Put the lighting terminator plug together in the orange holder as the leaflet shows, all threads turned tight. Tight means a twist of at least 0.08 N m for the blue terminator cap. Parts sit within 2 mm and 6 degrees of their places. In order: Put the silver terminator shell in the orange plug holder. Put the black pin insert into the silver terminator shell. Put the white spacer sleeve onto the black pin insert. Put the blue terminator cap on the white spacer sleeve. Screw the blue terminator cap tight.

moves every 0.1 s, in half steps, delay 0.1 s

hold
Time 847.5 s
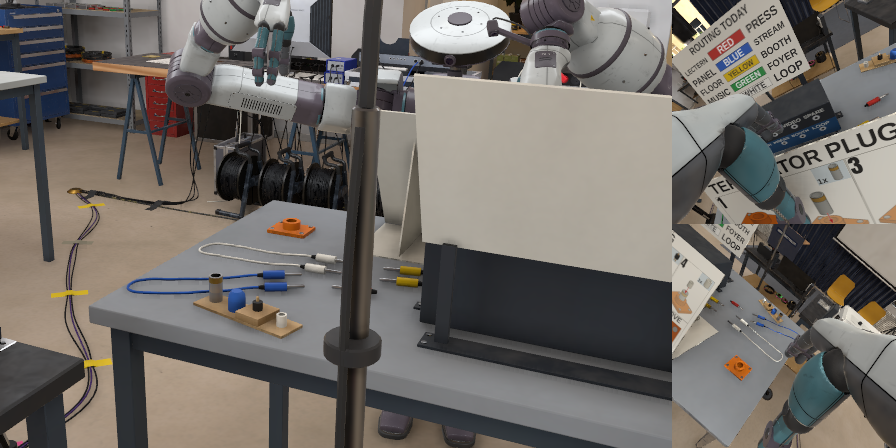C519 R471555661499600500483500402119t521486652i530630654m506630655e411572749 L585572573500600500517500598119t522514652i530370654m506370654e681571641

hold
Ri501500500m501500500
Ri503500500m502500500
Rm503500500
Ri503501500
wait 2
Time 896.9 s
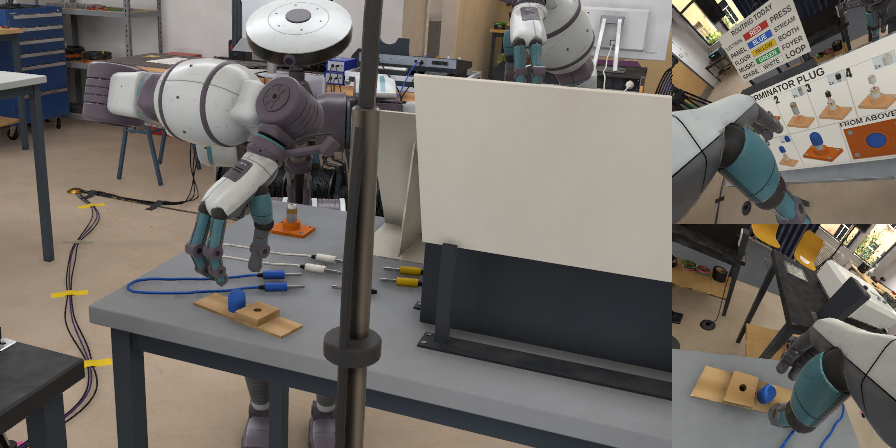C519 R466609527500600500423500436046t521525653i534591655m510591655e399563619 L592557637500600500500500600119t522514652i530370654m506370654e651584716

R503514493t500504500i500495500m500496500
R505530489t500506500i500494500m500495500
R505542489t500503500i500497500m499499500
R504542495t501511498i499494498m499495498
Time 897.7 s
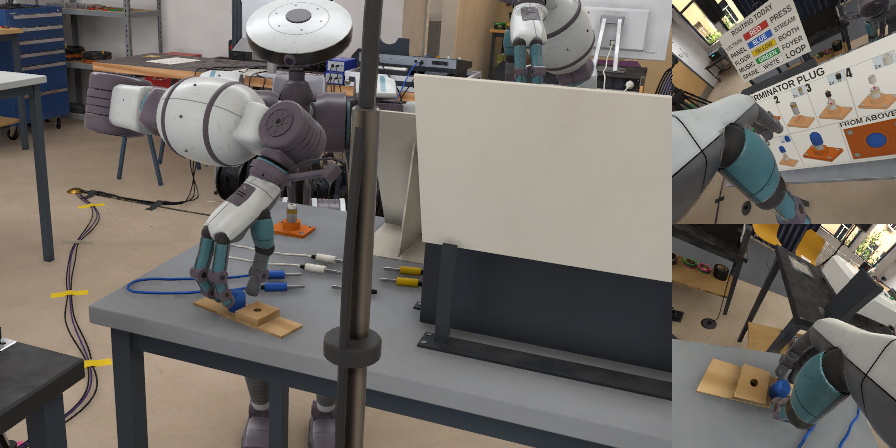C519 R467618525500600500423500436032t522533653i534584655m509585654e400567618 L592557637500600500500500600119t522514652i530370654m506370654e651584716

Rm500501501
hold
hold
Rt500504500i500495500m500496500
Rt500506500i500493500m500495500
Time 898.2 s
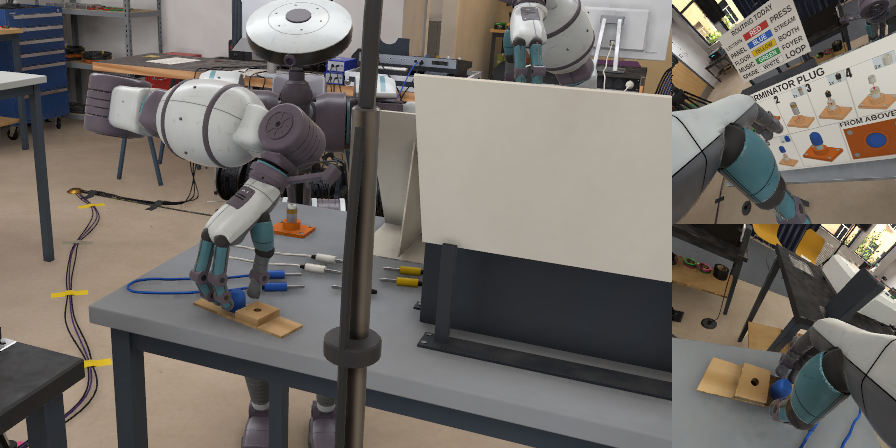C519 R467619525500600500423500436034t521531653i533585655m509585655e400568618 L592557637500600500500500600119t522514652i530370654m506370654e651584716

Rm500495500
Rt500504500i500493500m500495500
Rt500504500i500493500m500495500
Rt500504500i500493500m500495500
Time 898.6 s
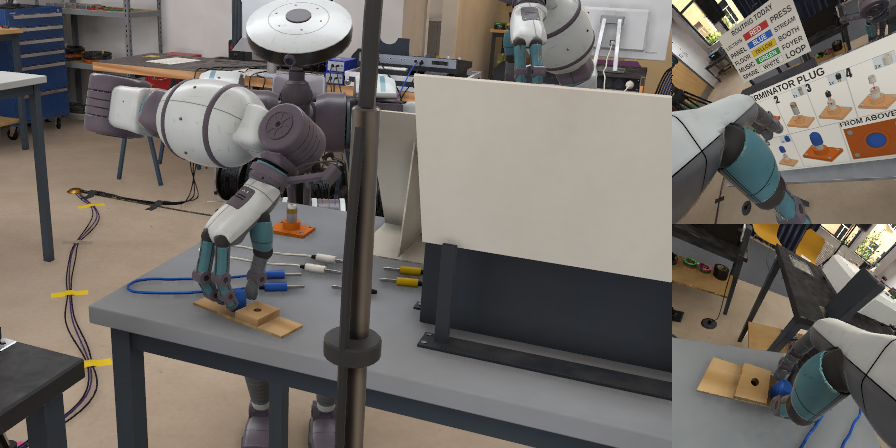C519 R467619525500600500423500436022t521536653i534577655m509579655e400568618 L592557637500600500500500600119t522514652i530370654m506370654e651584716

Rt500499500i500499499m500494500
Rt501507498i499495498m500497498
Rt502518494i498490496m500494496
Rt502524493i498489497m500493496
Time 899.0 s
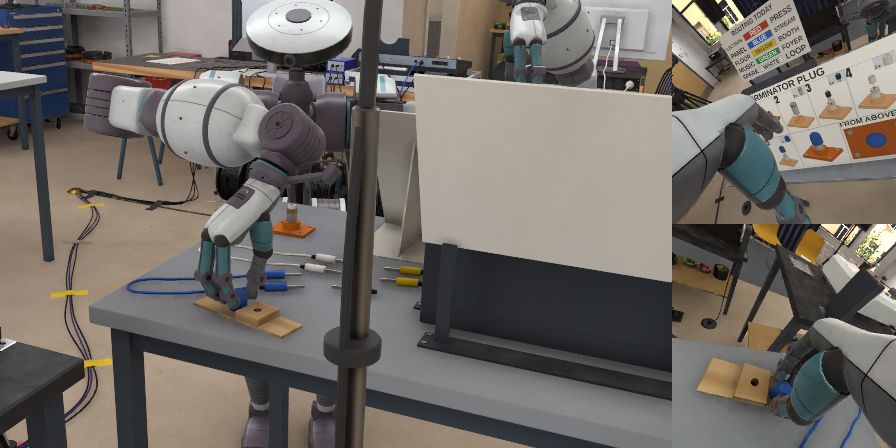C519 R467619525500600500423500436019t521536653i534574655m509576655e400568618 L592557637500600500500500600119t522514652i530370654m506370654e651584716

R500492500m499492497e502486503
R500480500t502520494i498489496e502482503 Le500500500
R501462509t503520494i498488496m499491496
R504454521
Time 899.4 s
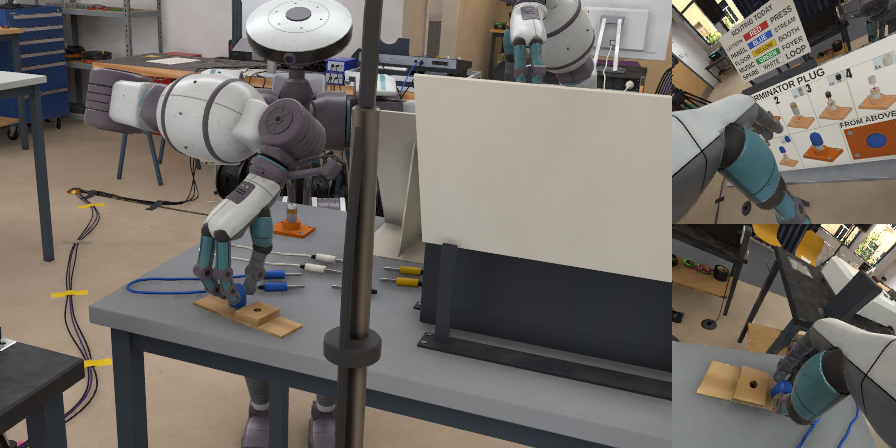C519 R467616526500600500423500436017t521539653i534574655m508577654e400565618 L592558637500600500500500600119t522514652i530370654m506370654e651585716

R507442539
R510442563
R512448583500498500500
R515454595503494501500t503523493i498487496m500490496
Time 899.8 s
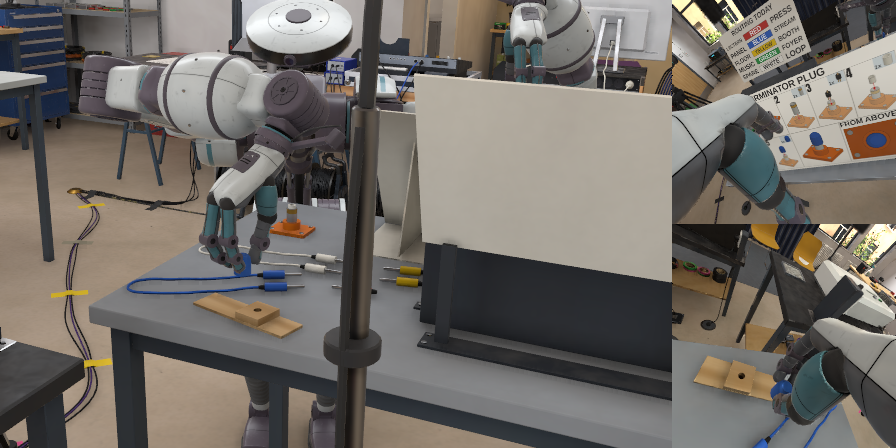C519 R468606535500600499423500436016t521538653i534574655m508577654e397560620 L592557637500600500500500600119t522514652i530370654m506370654e651584716

R518462603506488498500t504525491i498486495m500488495
R519470608508480497500t504528490i497484494m500487494
R518474610508476497500i497486494
R516478612508474497500
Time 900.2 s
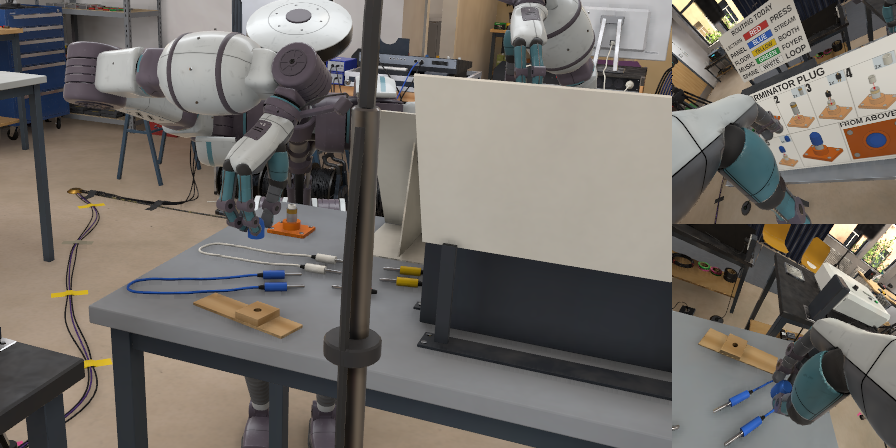C519 R471598555501600501430501429015t521539653i534573655m509577654e389555625 L592557637500600500500500600119t522514652i530370654m506370654e651584716

R519482612509474496500
R518488610509474496500e461490521
R519492612509474496500e467490519
R519494612509474496500e472494516
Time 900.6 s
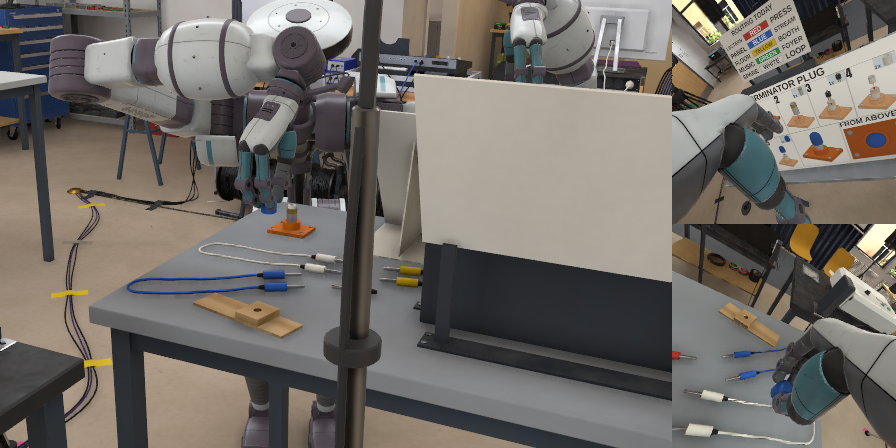C519 R475595580503600506445506416015t521539653i535573654m509577654e378552630 L592557637500600500500500600119t522514652i530370654m506370654e651584716

R518500613509474496500e471500514
R519506612509474496500e476502511
R518512610509474496500e481506508
R518516603509474496500e486508504
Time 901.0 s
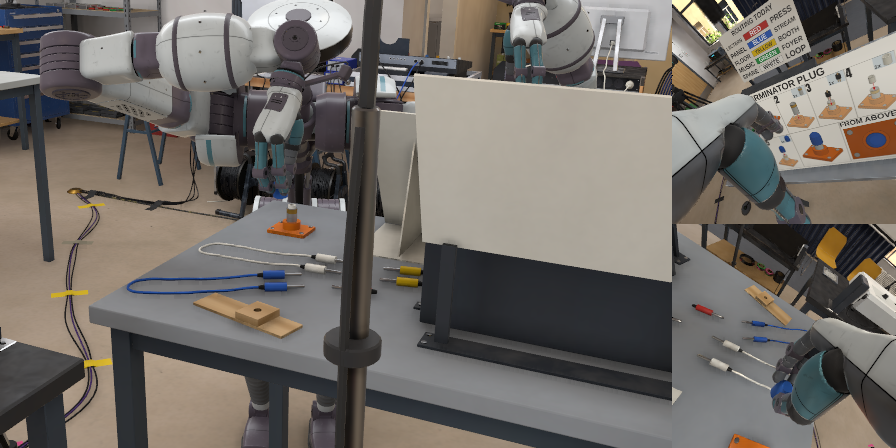C519 R479596602503599510461511408015t521539653i535573654m509577654e374552633 L592557637500600500500500600119t522514652i530370654m506370654e651584716

R515524591509474496500e483512504
R513532573509474496500e484518501
R510536551508478497500
R506534530506482498500
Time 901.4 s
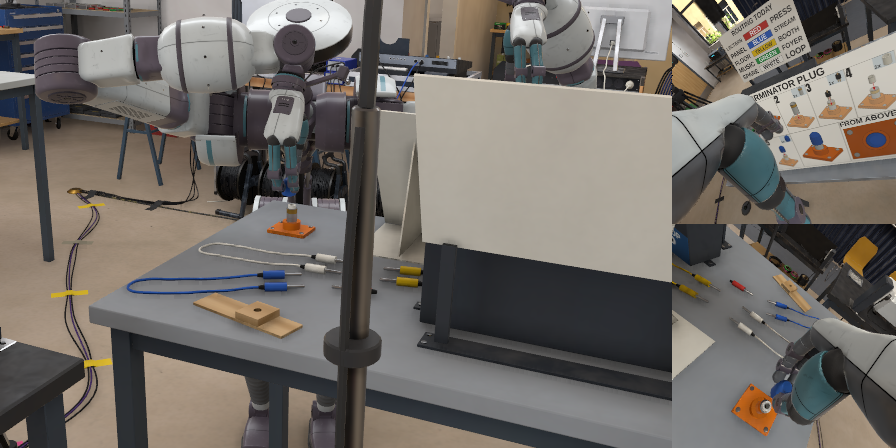C519 R481600617503599515476515404015t521539653i535573654m509577654e371554633 L592557637500600500500500600119t522514652i530370654m506370654e651584716

R503526515t505525491i497488496m499488495
R502514506503496498500t504519494i497490497m499490496
R501504502
hold
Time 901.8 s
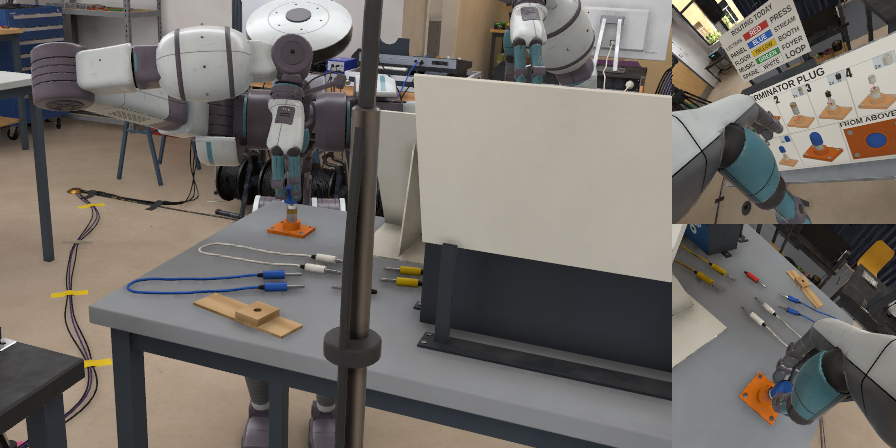C519 R482605620503598517482517403016t522539653i534574655m508577654e370558633 L592557637500600500500500600119t522514652i530370654m506370654e651584717

hold
R503508498
R502516496
R502518496
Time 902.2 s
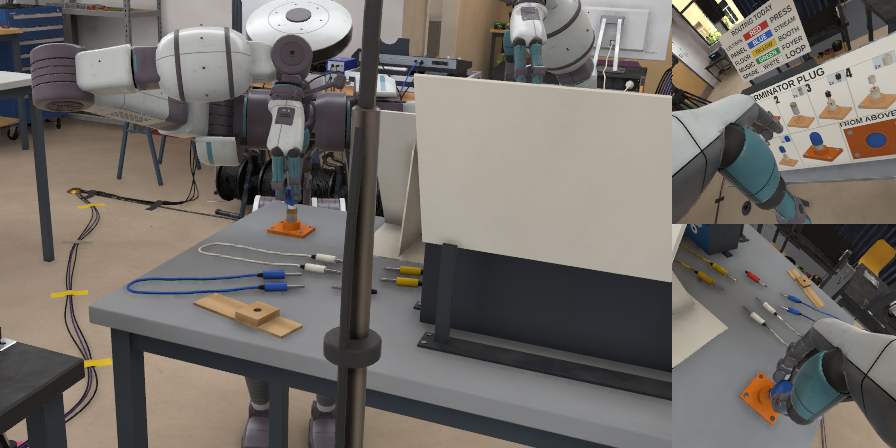C519 R482606619503598517482517403016t522539653i534574655m508577654e370558632 L592557637500600500500500600119t522514652i530370654m506370654e651584717

R501514497
R499508496506500498500
R499506491515500497500
R498506489517500496500
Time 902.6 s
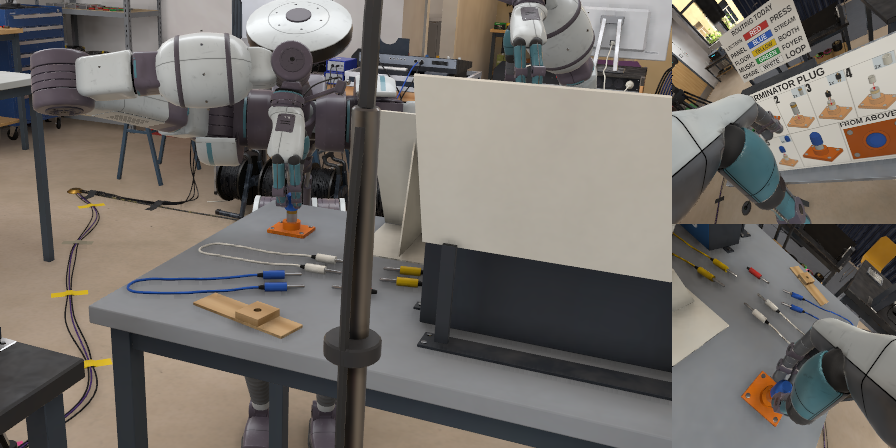C519 R482608619504598520482520404015t523539653i534574655m508576654e370560632 L592557637500600500500500600119t522514652i530370654m506370654e651584717

R499508491515500497500
R499506498511500498500
R499504503504500499500t501522493i497487496
R499504506t502525492i497485495m500489495
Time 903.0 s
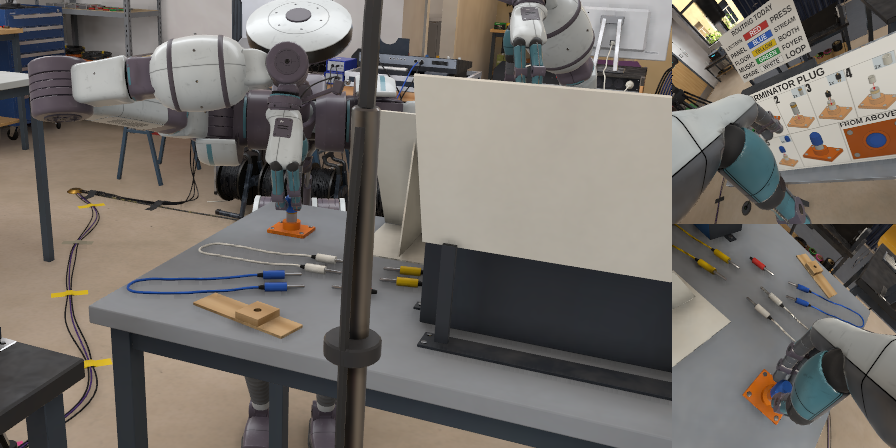C519 R482609618506596529483530406016t523539653i534574655m508576654e369563631 L592557637500600500500500600119t522514652i530370654m506370654e651584717

R500504507t502527490i497484494m500487494
R501504509496500501500
R502504511489500502500
R502502511481500503500e508476504
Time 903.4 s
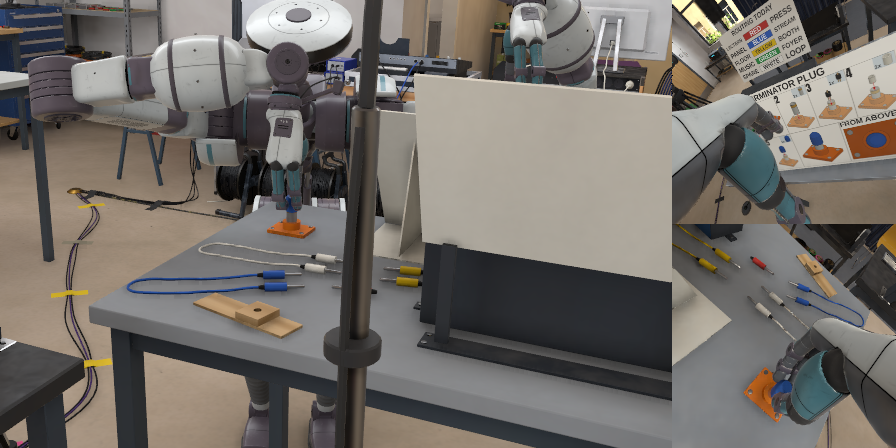C519 R482609619505596527483528405015t522539653i534574655m508576654e369563631 L592557637500600500500500600119t522514652i530370654m506370654e651584717

R502502513474500505500
R502502513471500507500
R502504511471500507500
R502504506476500504500
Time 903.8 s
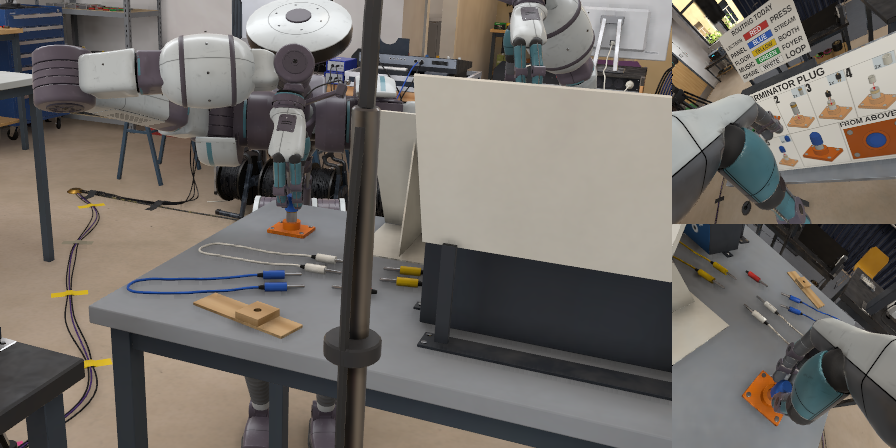C519 R482609620501600508482508402015t522540653i534574655m508576654e372557632 L592557637500600500500500600119t522514652i530370654m506370654e651584716

R501504504484500501500
R498506501491500501500
Rt501521493i497488495m500490495
R499506498501500502500m500490496
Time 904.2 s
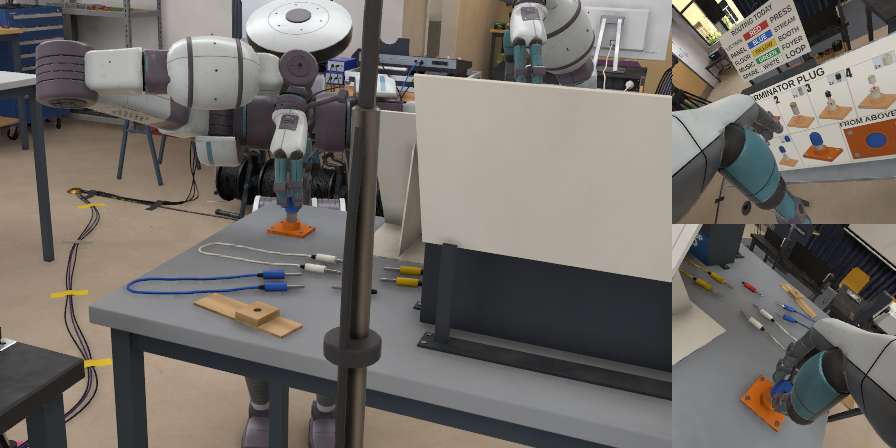C519 R482609620501600499482499402015t522539653i534573655m508576654e372556632 L592557637500600500500500600119t522514652i530370654m506370654e651584716

Rt502524492i497486495m500488495
Rt502527490i497485494m500487494
Ri497485495
R500504500
